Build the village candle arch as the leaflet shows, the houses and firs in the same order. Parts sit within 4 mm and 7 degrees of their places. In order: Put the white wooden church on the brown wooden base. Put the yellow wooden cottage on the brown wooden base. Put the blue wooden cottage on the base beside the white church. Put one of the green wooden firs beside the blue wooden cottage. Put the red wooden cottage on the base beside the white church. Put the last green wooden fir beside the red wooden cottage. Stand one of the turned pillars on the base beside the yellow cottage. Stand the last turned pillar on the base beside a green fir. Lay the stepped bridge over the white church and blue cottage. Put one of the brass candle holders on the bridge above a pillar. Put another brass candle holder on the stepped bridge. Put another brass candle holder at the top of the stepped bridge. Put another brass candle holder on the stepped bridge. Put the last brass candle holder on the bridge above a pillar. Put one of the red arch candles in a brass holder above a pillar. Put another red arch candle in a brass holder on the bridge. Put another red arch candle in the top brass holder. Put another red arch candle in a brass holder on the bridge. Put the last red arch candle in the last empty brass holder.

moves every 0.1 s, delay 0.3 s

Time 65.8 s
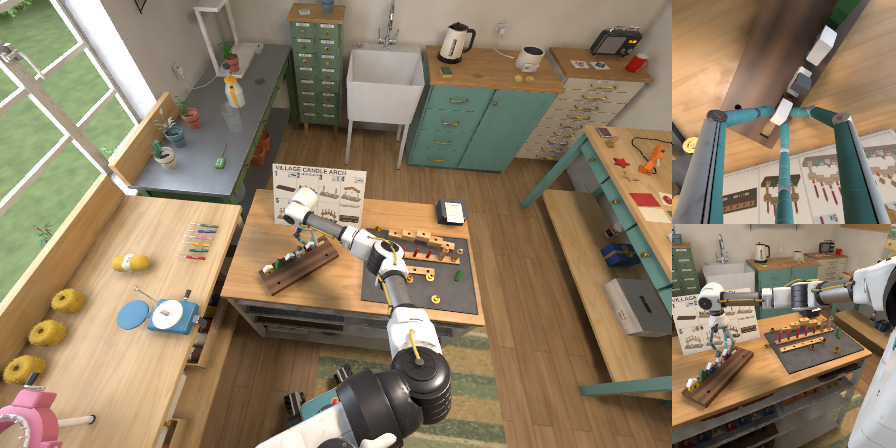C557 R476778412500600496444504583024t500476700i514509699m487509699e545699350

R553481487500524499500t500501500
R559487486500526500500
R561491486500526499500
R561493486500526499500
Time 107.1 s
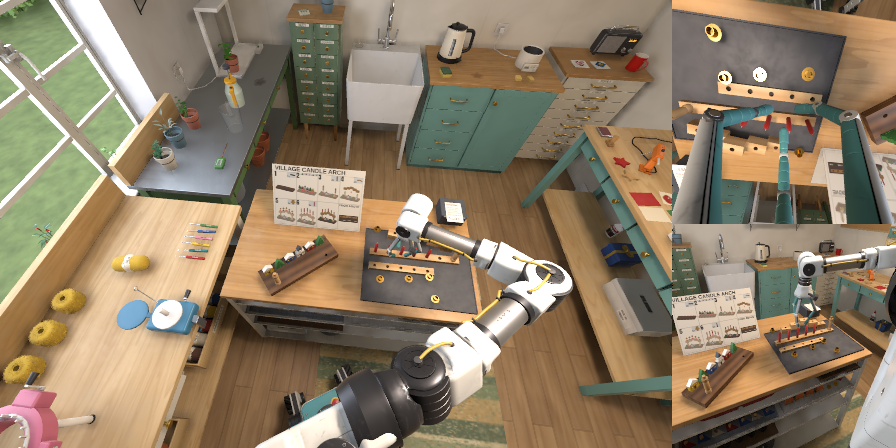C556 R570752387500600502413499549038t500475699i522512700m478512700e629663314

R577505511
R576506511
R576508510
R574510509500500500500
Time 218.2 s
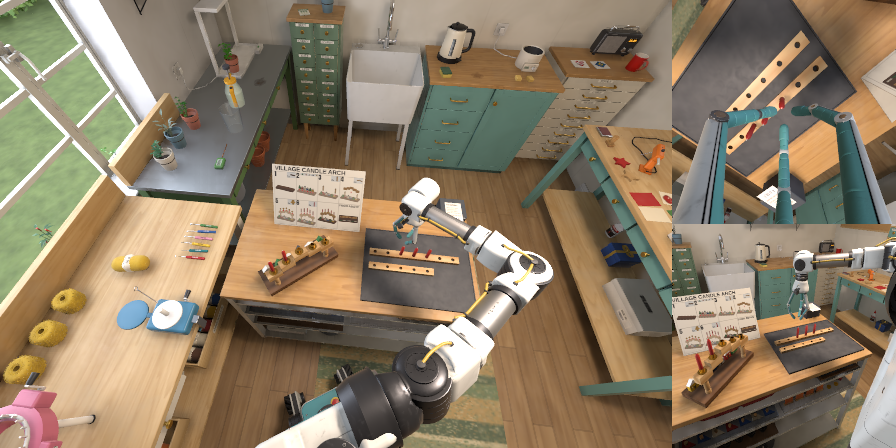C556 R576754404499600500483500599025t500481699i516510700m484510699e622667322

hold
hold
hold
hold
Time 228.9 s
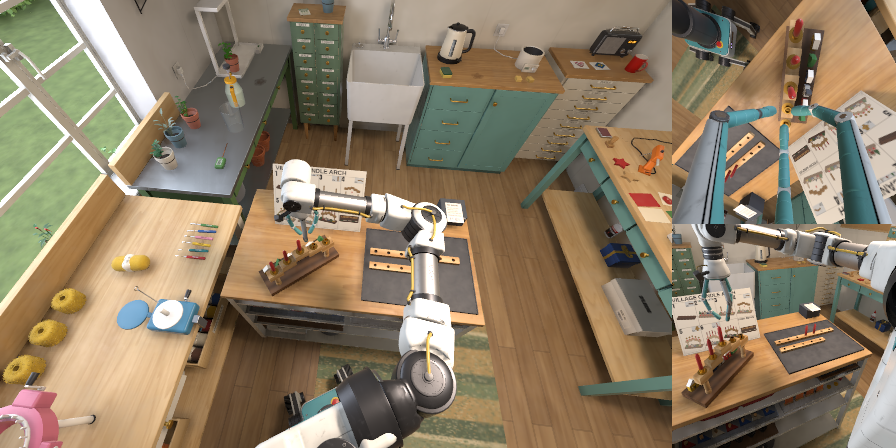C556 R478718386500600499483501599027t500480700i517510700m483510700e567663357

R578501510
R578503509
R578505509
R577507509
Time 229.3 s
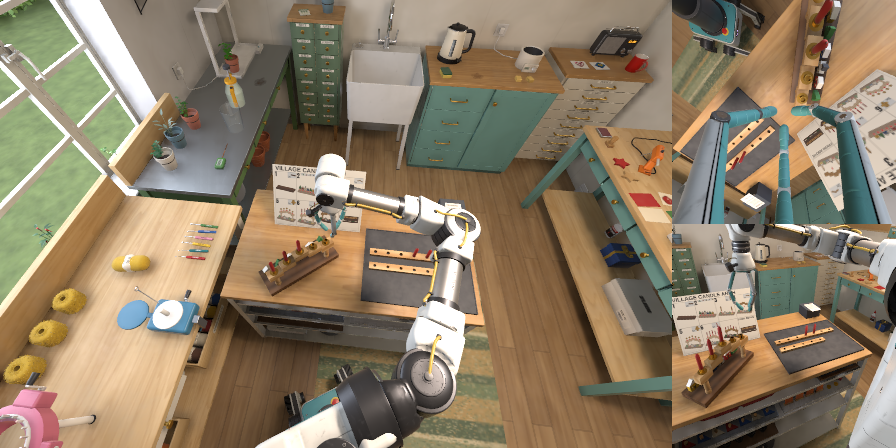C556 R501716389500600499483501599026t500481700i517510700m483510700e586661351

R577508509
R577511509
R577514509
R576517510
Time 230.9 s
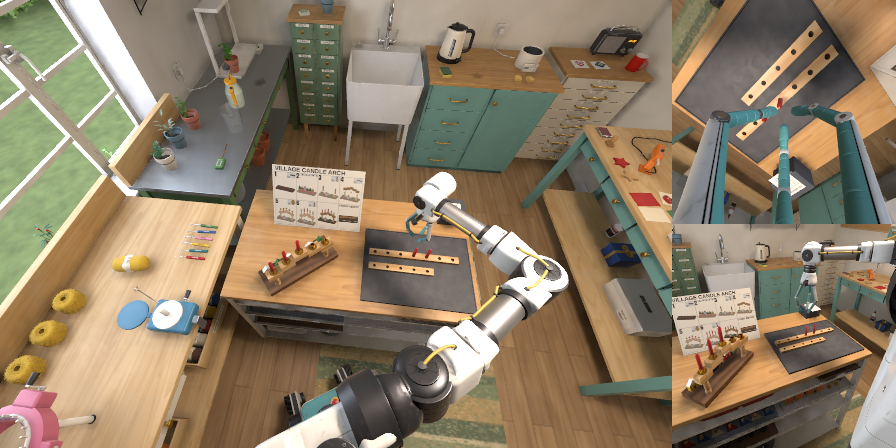C556 R588748402500600499483501599026t500481700i517510700m483510700e626663318

R504525499
hold
R501506499
hold
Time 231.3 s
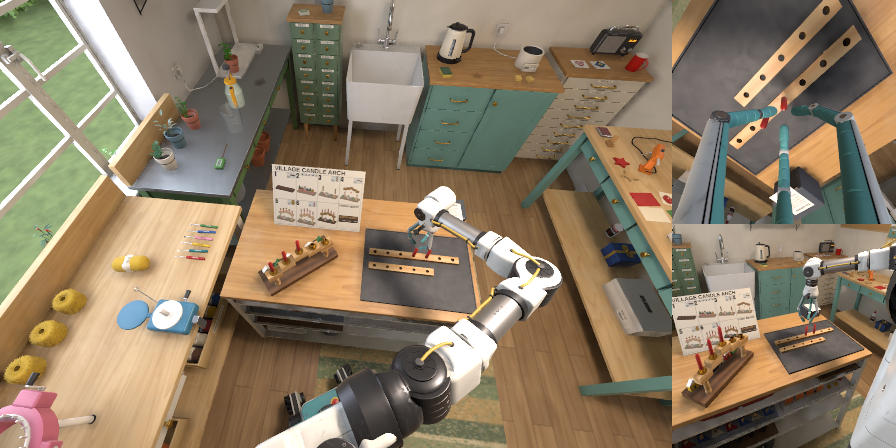C556 R593764402500600499483501599026t500481700i517510700m483510700e625666318

hold
hold
hold
R500500499
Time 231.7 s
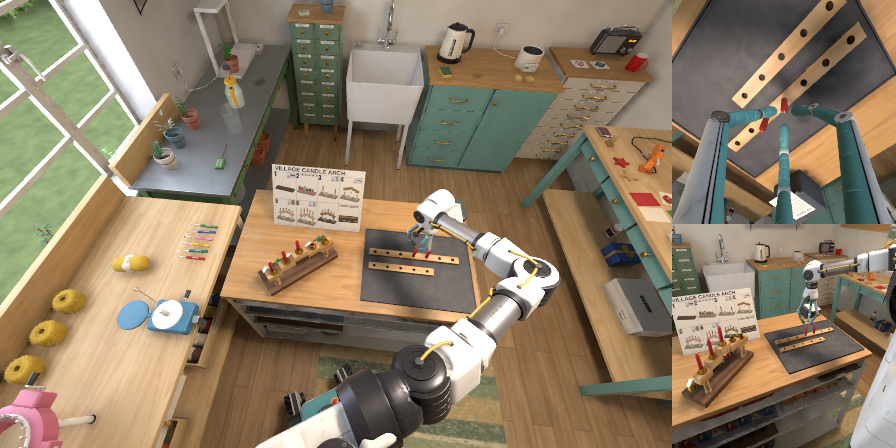C556 R593766403500600499483501599026t500481700i517510700m483510700e625667318

hold
R499500499
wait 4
R502507499
R502513498
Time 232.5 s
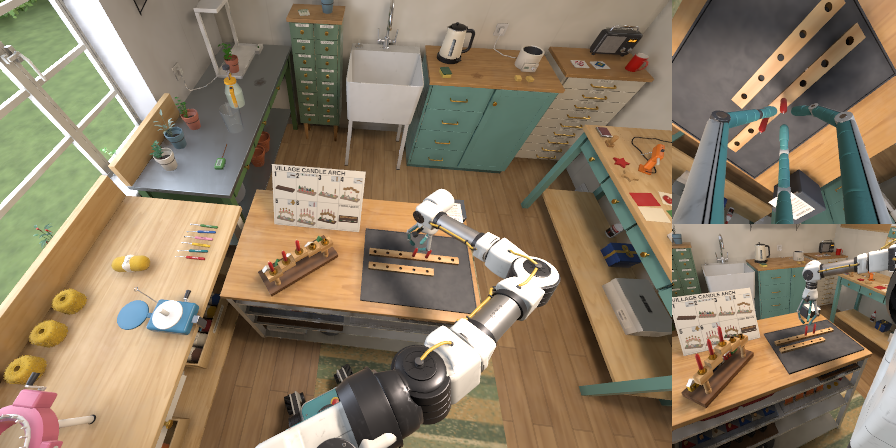C556 R592766403500600499483501599026t500481700i517510700m483510700e625667319

R502522498501500500500
R502526499
R501526499
R501521499
R500514499e493504509
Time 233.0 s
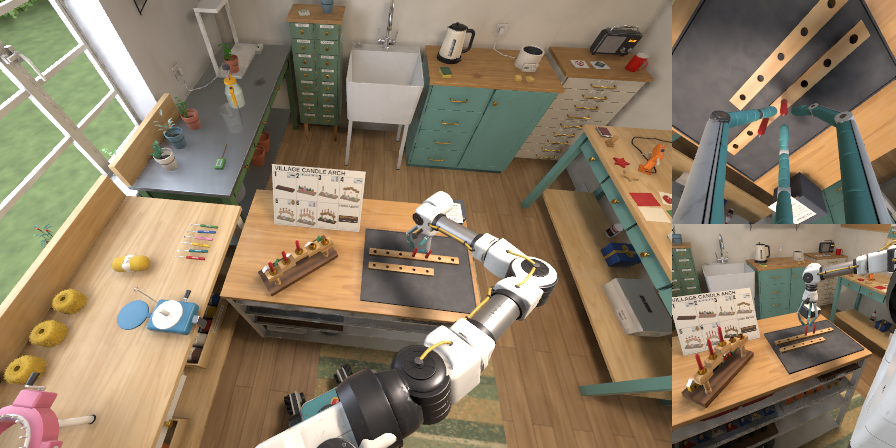C556 R593770402500600500483500599026t500481700i517510700m483510700e625668319

hold
R501503499
hold
hold
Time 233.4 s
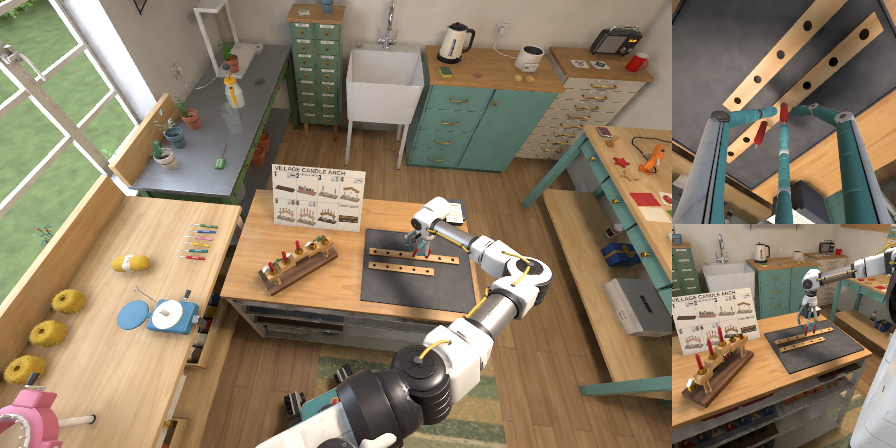C556 R593776402500600500483500599026t500481700i517510700m483510700e624670320

hold
Rt500508500i493495500m507495500
hold
hold
Ri498499500
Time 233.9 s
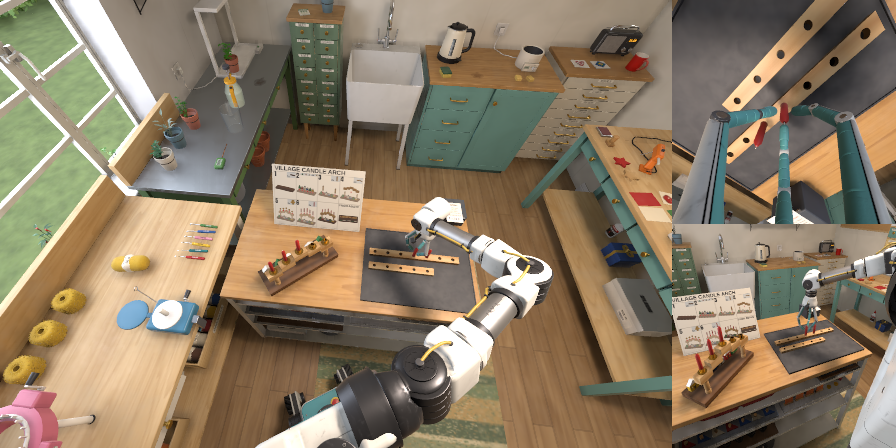C556 R593776402500600500483500599026t500481700i517510700m483510700e624669320

Rt500502499i497499499m503499499
Rt500503498i495498498m504499498
Rt500504498i494497498m506498498
Rt500504498i493497498m506498498
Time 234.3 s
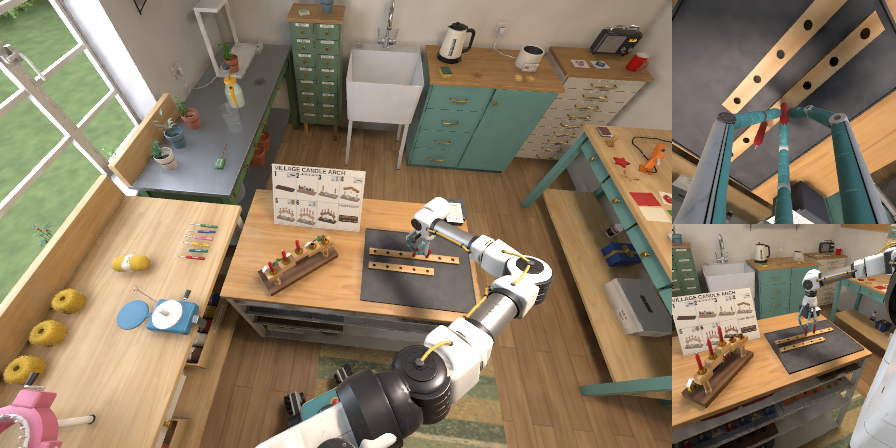C556 R593776402500600500483500599012t500488700i511506700m489506700e624669320

Rt500504499i492496498m507497498
Rt500504499i491496497
hold
hold
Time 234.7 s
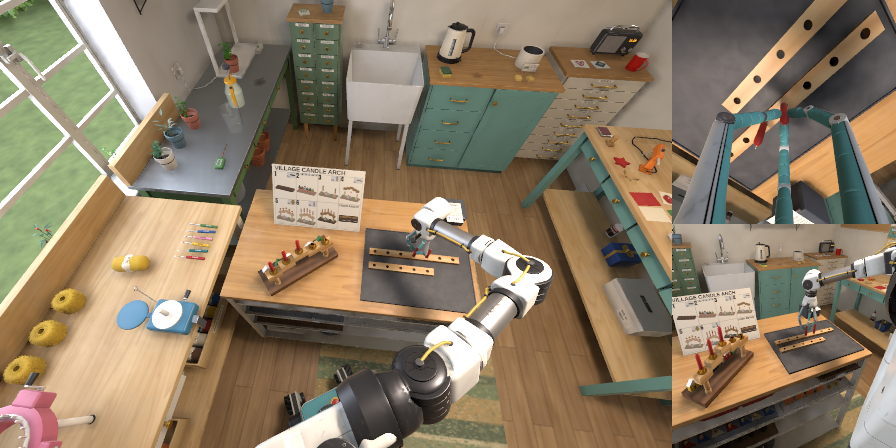C556 R593776402500600500483500599010t500489699i510506700m490506700e624669320

R501494499
R500485499
R500470499
R498457499
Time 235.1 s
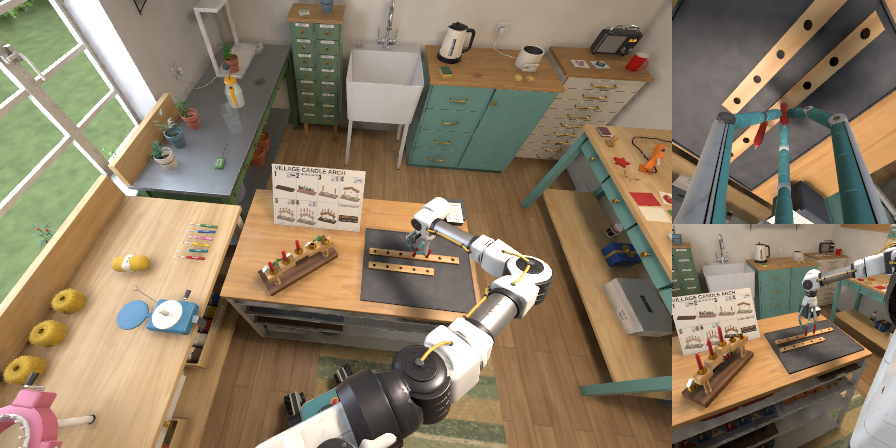C556 R593776402500600500483500599010t500489699i510506700m490506700e624669320

R492444498
R486437498
R474435497
R466437496
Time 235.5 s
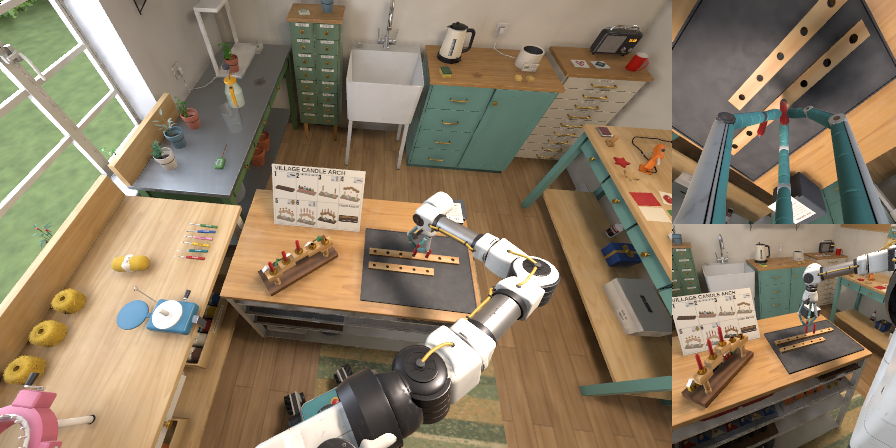C556 R592767402500600501483499599010t500489699i510506700m490506700e625667319

R455443495
R447449495499500500500
R440457494
R435464494e474500533
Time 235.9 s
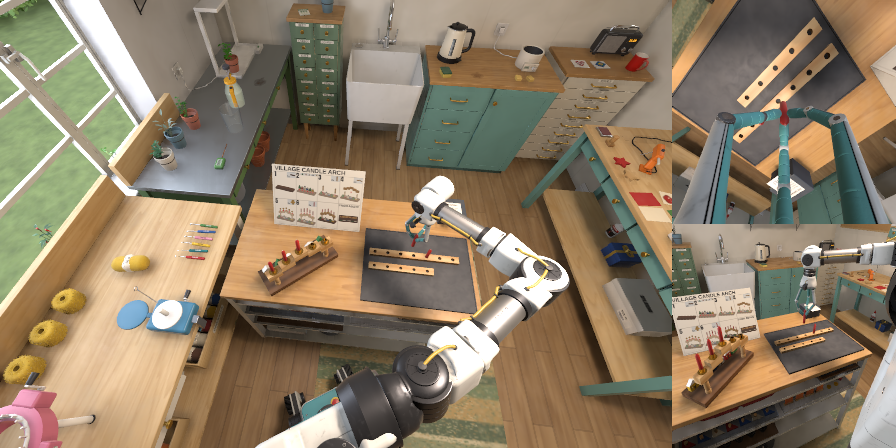C556 R584746402500600501483499599010t500489699i510506700m490506700e626663317

R432471493e470502535
R430475494e466501538
R428480493
R427484493
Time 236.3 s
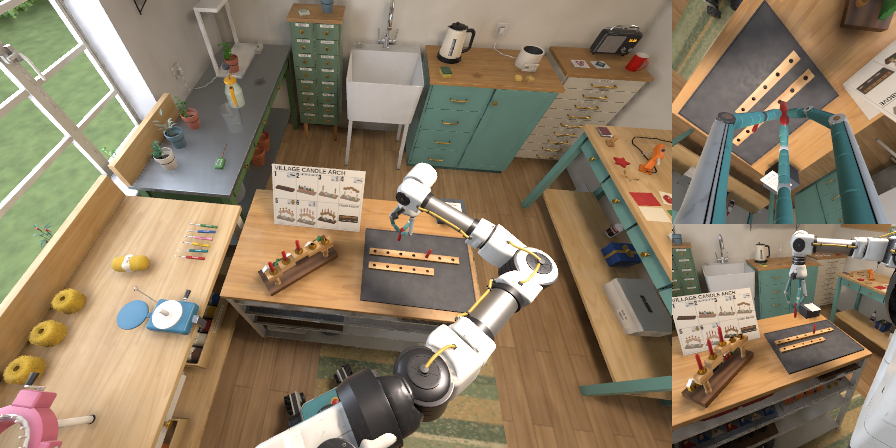C556 R565732400500600500483500599010t500489699i510506700m490506700e622663323

R427487493
R426491493
R426494493
R426496493
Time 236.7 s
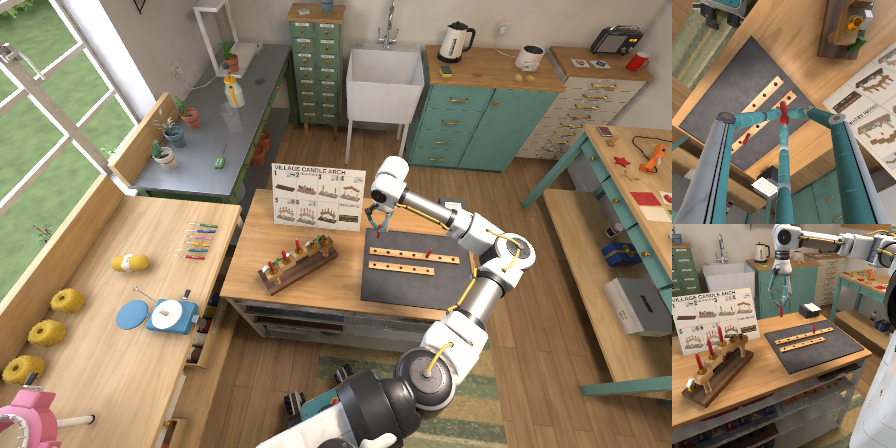C556 R546726399500600500483500599010t500489699i510506700m490506700e613662333

R426498493500500501500
R426500493
R426502493e436502529
R428504493
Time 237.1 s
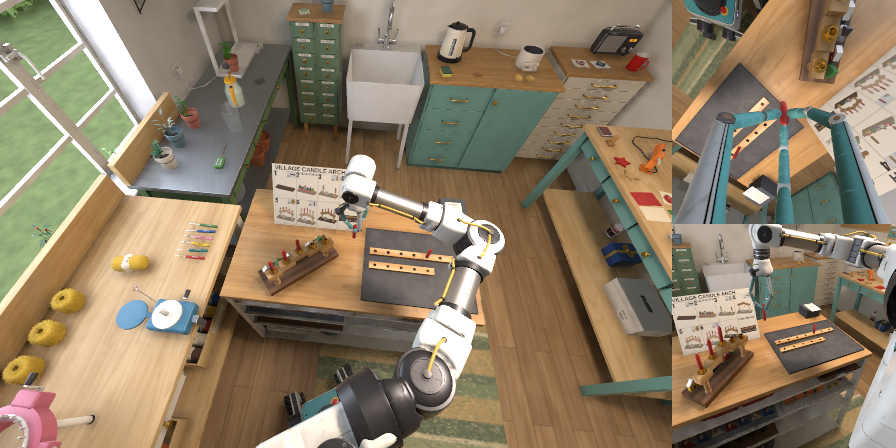C557 R519723396501600500483500599010t500489699i510506700m490506700e599664344

R434508493
R443512494
R460517495
R476518497
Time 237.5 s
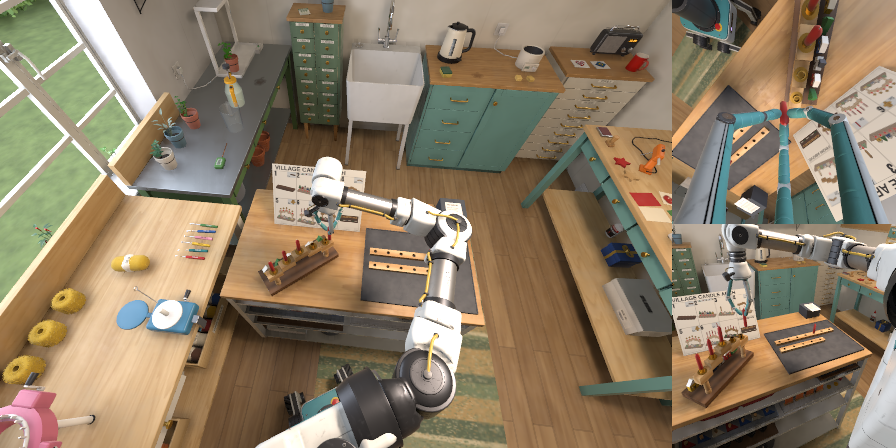C557 R496724394500600499483501599010t500489699i510506700m490506700e582665352

R489514498
hold
hold
hold
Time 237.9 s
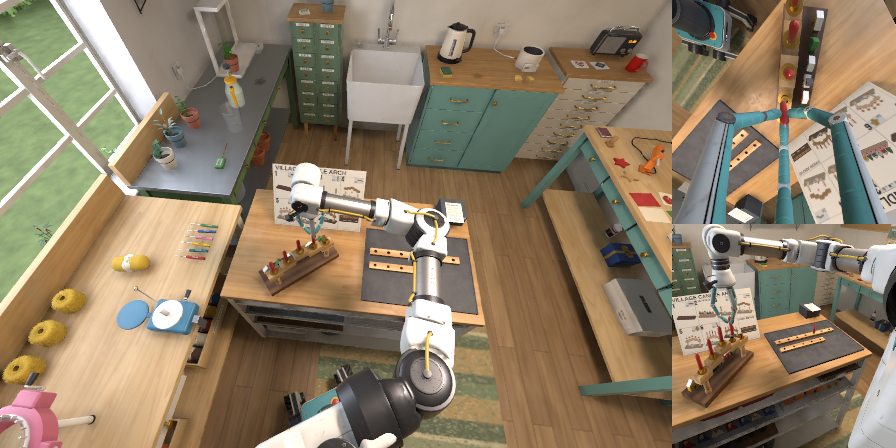C557 R483728393500600500483500599010t500489699i510506700m490506700e570668356

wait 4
R503500499
hold
hold
hold
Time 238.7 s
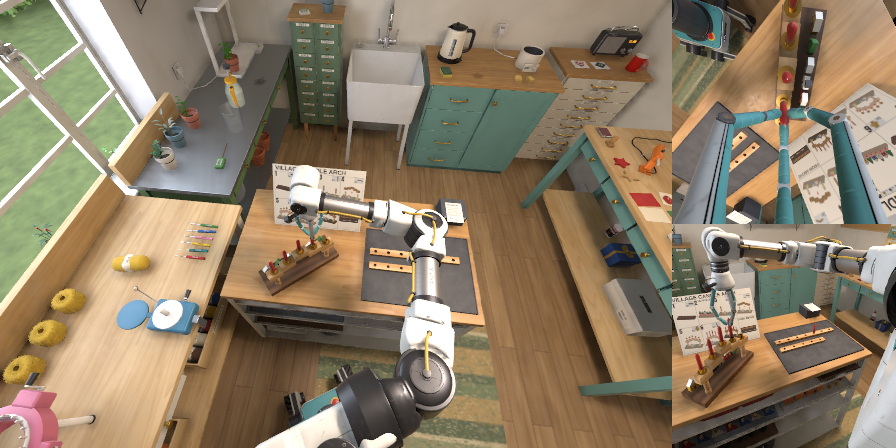C556 R482730393500600500483500599010t500489699i510506700m490506700e569669356

R502501499
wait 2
R502502499501500500500
R502504498502500501500
R502506498503500502500
R502507499
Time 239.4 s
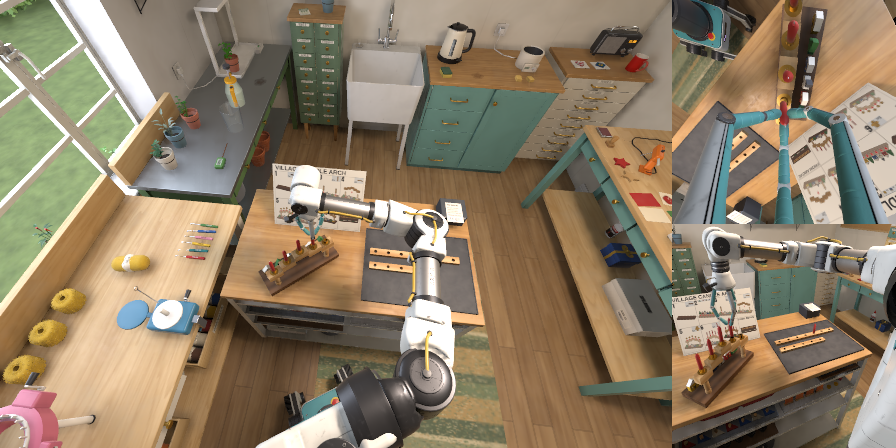C556 R482730393500600500483500599010t500489699i510506700m490506700e569669356

R502507499
R502508499
R502508499
R502509499
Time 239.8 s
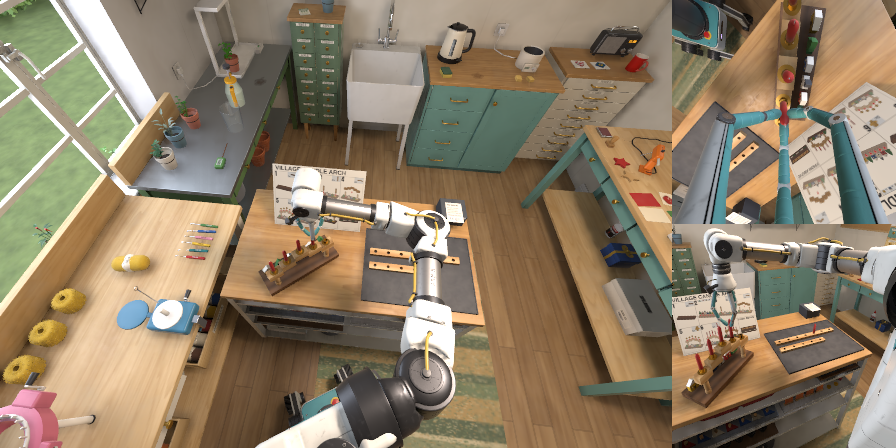C556 R482731393498600502483498599010t500489699i510506700m490506700e571670356

R502508499
R502509499
R502509500
R502507499
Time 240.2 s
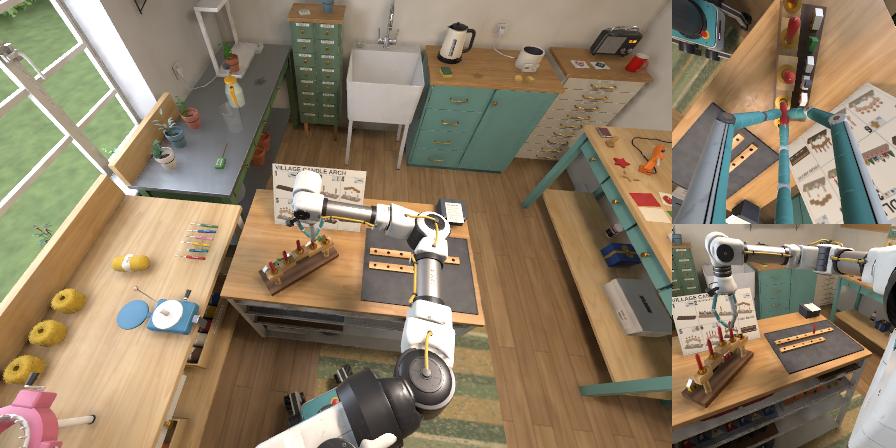C557 R482733393498600502483497599010t500489699i510506700m490506700e571671355

R502505499
hold
hold
hold
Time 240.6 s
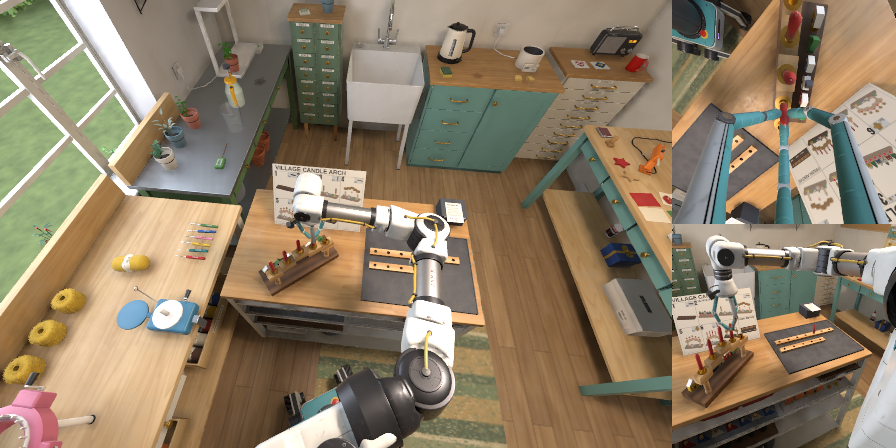C556 R482736393498600502483497599010t500489699i510506700m490506700e571672355

Rt500500501i500499500m501500500
Rt500500501i500500501m500500501
Rt500499500i501501500m499501500
R502501500t500499499m499501500
R501494500t500498499i502501499m498501499
R502485499t500497500i502501500m497501500
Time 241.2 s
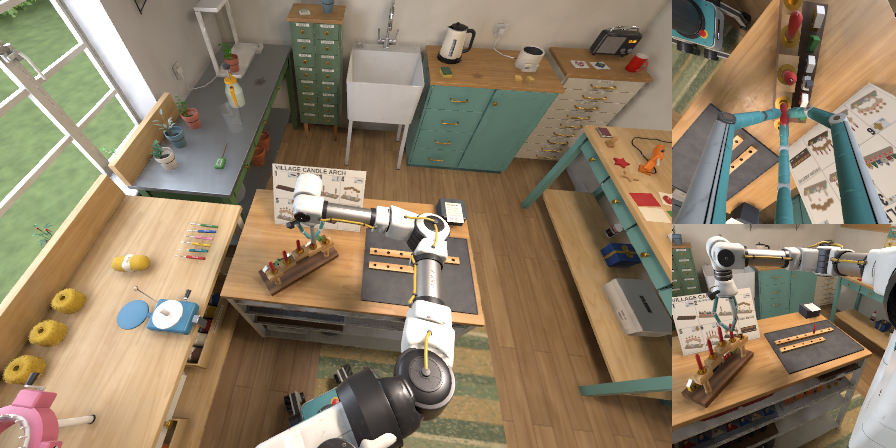C556 R482736393498600502483497599012t500488700i511506700m489507700e571672355

R505471499t500494500i505503500m495503500e495485503
R512463499m496502500e501480502
R531464501
R551472502
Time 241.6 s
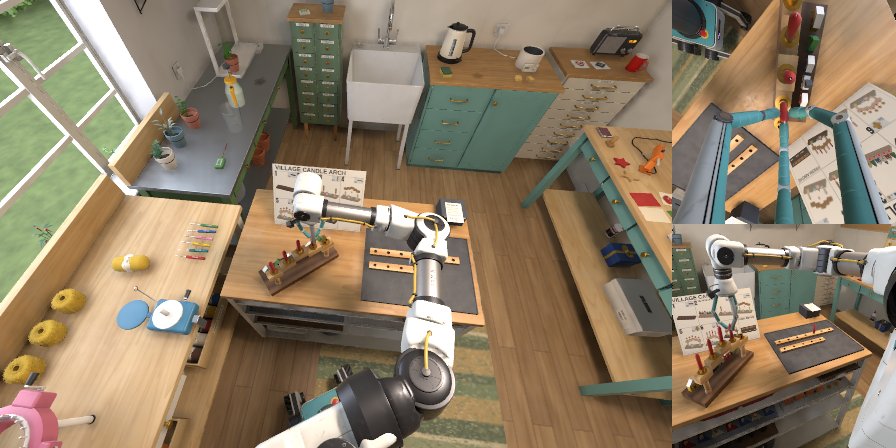C557 R483734393498600502483497599017t500485699i513508700m486508700e571672355

R567483503
R575490503
R577496503
R577499503499500499500
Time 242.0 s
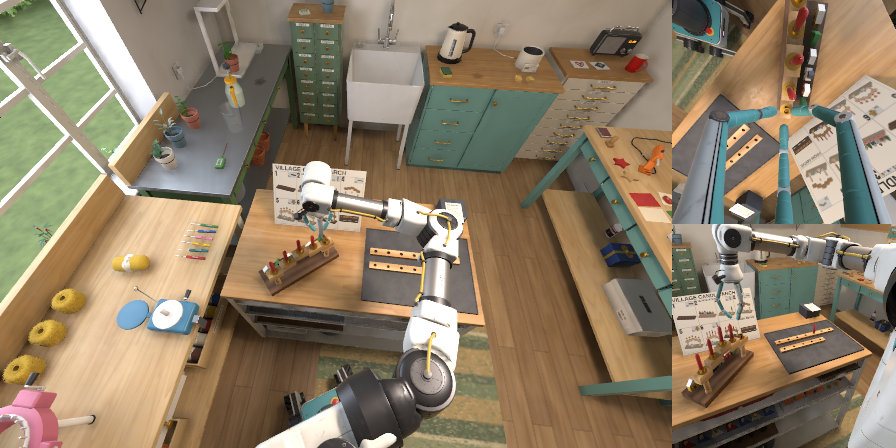C556 R490724394498600503483497599025t500481699i516510700m483510700e578666354

R577501504
R577502504e542493473
R577504503
R577505503
